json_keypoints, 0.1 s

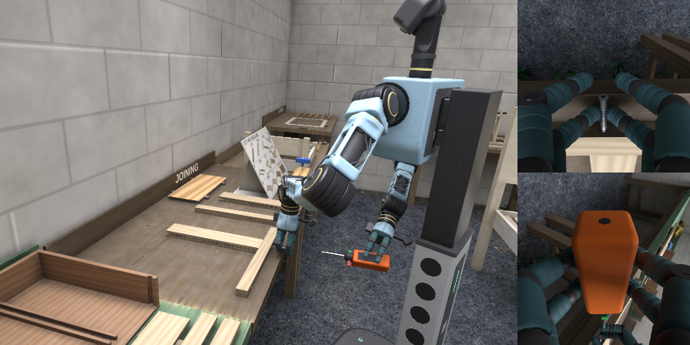R 47 152 808, -10 83 -55, -27 51 82, 34, tips 19 -25 130, 19 26 131, -19 26 131, -19 -25 130. L 287 278 797, 4 2 -100, -43 90 0, 19, tips 18 18 131, 19 -18 131, -19 -10 130, -19 10 129. Base. Camera -303 1081 1376, 64 -71 -31, -73 -68 4
{"right": {"points": [58.2, 52.7, 873.6, 53.9, 138.4, 785.5, 39.3, 166.1, 829.8], "thumb": [18.9, -24.7, 129.8], "index": [18.6, 25.8, 130.6], "middle": [-18.6, 25.6, 130.6], "ring": [-18.6, -24.9, 130.2]}, "left": {"points": [283.1, 275.5, 917.4, 279.1, 295.6, 797.5, 295.9, 260.1, 797.4], "thumb": [18.5, 17.9, 131.3], "index": [18.6, -17.6, 130.8], "middle": [-18.6, -10.0, 129.7], "ring": [-18.6, 9.8, 128.9]}, "base": [0.0, 0.0, 0.000]}

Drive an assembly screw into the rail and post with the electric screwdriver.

{"right": {"points": [58.1, 52.3, 874.2, 51.9, 141.9, 792.1, 41.2, 162.1, 824.4], "thumb": [18.8, 12.9, 110.2], "index": [18.6, -28.7, 83.9], "middle": [-18.6, -29.1, 82.7], "ring": [-18.6, 28.2, 87.4]}, "left": {"points": [289.7, 279.3, 917.8, 285.8, 299.2, 797.9, 302.5, 264.0, 797.8], "thumb": [18.5, 18.5, 130.5], "index": [18.6, -17.6, 130.7], "middle": [-18.6, -7.0, 128.3], "ring": [-18.6, 6.9, 128.0]}}
